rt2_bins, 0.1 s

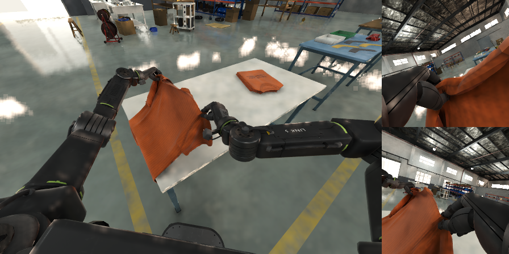R 486 14 1098, 46 55 -69, 85 -4 53, 0, tips 13 37 105, 19 46 107, 4 45 106, -10 38 102, -23 40 92. L 777 268 1067, 43 -50 -75, -79 20 -58, 0, tips 11 -42 101, 17 -48 105, 2 -49 106, -10 -41 103, -23 -43 92. Base. Head 8 48. Camera 133 11 1419, 66 9 -74, 14 -99 0

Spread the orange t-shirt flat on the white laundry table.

0 128 128 128 128 128 128 255 128 128 128 128 128 128 128 128 128 128 128 128 128 128 128 128 128 128 128 128 128 255 128 128 128 128 128 128 128 128 128 128 128 128 128 128 128 128 128 128 128 128
